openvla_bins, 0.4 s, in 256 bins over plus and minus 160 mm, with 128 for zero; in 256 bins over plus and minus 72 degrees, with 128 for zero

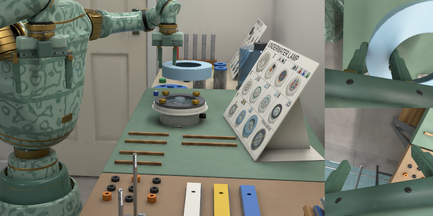R -289 -55 1191, -1 96 28, 91 -10 40, 110. L 18 -160 1813, -1 96 27, 100 3 -8, 40. Base. Camera 1319, 0 -96 -28

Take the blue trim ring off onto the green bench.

128 128 128 128 128 128 255 139 134 203 128 128 127 58 128 128 128
